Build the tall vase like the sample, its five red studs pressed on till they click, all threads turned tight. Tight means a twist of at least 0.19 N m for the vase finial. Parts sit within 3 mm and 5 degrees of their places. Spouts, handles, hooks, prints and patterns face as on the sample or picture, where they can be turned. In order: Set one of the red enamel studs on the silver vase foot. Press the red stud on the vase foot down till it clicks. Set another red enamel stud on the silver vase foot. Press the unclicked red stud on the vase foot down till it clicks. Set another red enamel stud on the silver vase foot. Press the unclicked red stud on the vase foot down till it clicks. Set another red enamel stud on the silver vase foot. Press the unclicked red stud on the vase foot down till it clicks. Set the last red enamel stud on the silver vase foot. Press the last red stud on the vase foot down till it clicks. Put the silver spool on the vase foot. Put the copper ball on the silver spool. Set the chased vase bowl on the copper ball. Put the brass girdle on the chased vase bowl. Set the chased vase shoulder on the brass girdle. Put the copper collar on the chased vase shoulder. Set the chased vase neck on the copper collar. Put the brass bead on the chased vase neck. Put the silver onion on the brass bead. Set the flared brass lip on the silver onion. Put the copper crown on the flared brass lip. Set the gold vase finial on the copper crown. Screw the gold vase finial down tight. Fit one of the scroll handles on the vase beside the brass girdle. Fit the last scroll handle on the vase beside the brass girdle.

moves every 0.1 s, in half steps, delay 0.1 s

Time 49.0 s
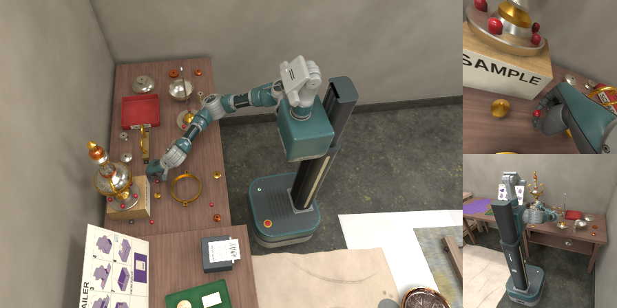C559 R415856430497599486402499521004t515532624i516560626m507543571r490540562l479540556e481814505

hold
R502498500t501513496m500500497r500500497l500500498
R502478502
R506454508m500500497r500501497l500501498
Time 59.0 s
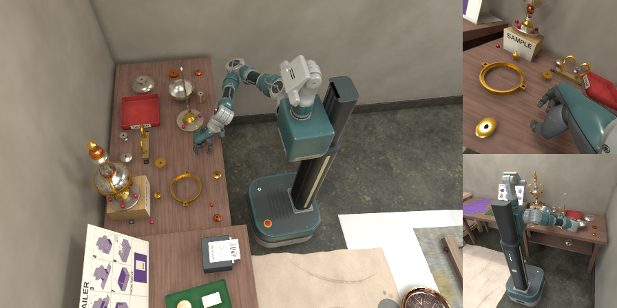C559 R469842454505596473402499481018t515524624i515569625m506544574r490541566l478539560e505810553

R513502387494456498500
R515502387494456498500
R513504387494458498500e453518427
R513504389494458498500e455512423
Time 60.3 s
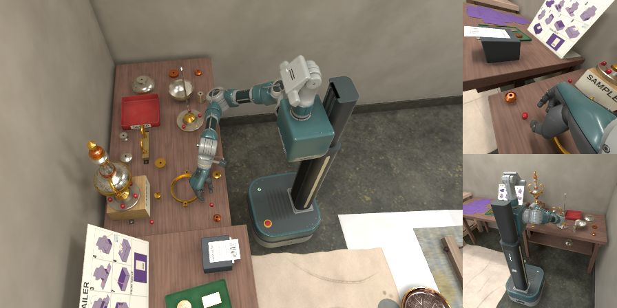C559 R474843407526593475433499426018t515524624i515569625m506544574r490541566l478539560e486817518

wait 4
R502502500
hold
hold
hold
R509514489t500502500i500498500l501500500
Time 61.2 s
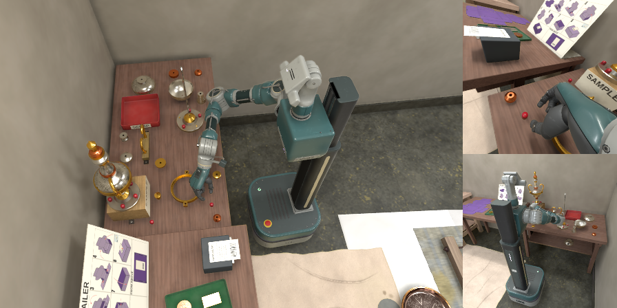C559 R474844407526593475433499426018t515524624i515569625m506544574r490541566l478539560e486817518

R515530481t501507499i501494499m500500499r500500499l501500499
R515534481t500502500i500499500m500499500r500499500l501500500
R511528485t500506499i500495499m500500499r500500499l500500499
R509526489t500498501i499502501m500500501r500500501l500500501
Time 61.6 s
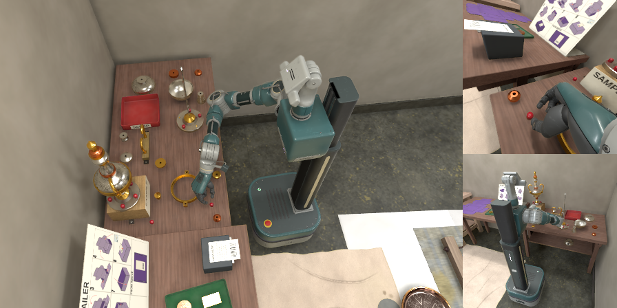C559 R477850404526593475433499426012t515528624i516566625m506543574r491540565l479539559e487821516

R511526491
R510524493
R508522494500500500500t500498500i500501500
R506514496
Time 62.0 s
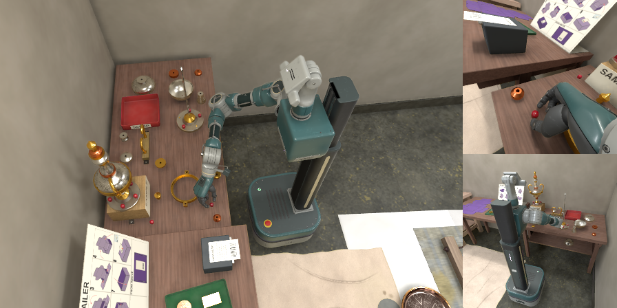C559 R478854402526593475433499426014t515527625i515568626m506543574r491540566l479539560e489823515

hold
hold
Rt500504500i500496500
Rt500506500i500494500
Ri500494500
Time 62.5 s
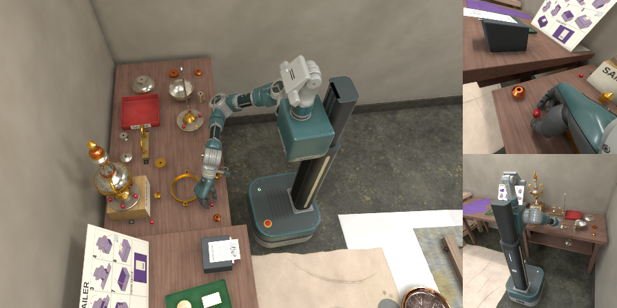C559 R479856402526593475433499426011t515529625i515565626m506543575r491540566l479539560e489824515

Rt500505500i500494500
Rt500505500i501494500
Rt500501499i500497499
Rt500506498i501493498m500500499r500500499l500500499
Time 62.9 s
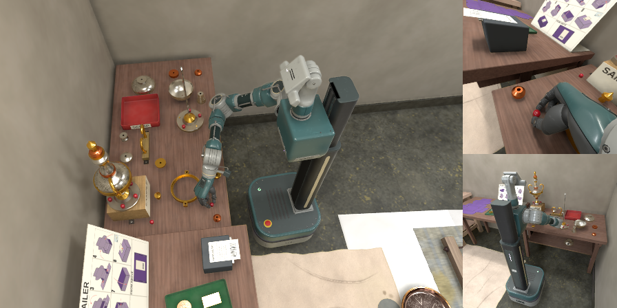C559 R479855402526593475433499426006t515531625i516561626m506544575r491540566l479539560e489824515

Rt501511496i502489496m500500497r500500497l500500497
Rt501514496i502488496l501500497
Rm500500497r500500497
Ri502487495m500500497r499500497l501501497
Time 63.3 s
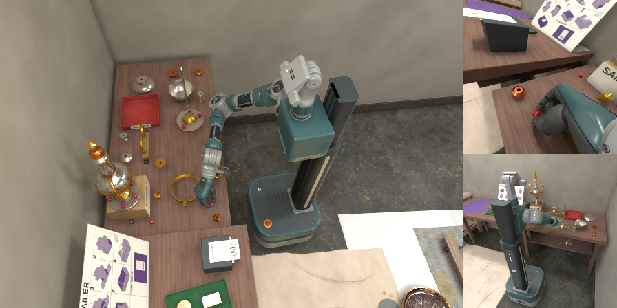C559 R479856402526593475433499426005t515532624i516560626m506544572r491540564l479539557e489824515

Rt502513496m500500497
Ri502487496m500500497r500500497
R502496498m500500497r500500497l500500498
R502476500
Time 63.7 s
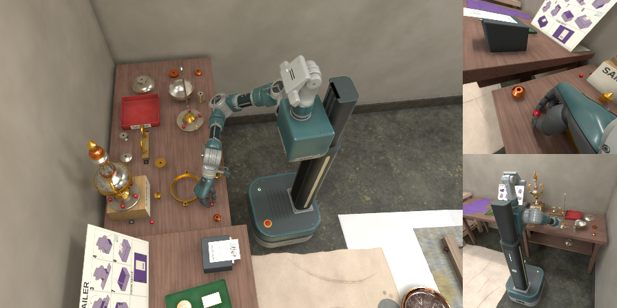C559 R479855402526593475433499426005t515532624i516560626m507544568r490540560l479540554e489824515

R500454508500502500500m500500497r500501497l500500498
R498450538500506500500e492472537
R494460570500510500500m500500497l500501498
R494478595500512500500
